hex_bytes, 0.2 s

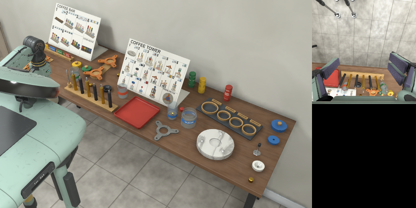R -520 982 1214, 0 100 0, -88 0 47, 120. Base. Camera 1253, 1 66 75, 100 -2 0

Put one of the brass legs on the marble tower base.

75B7BD8018008017AB557800800800
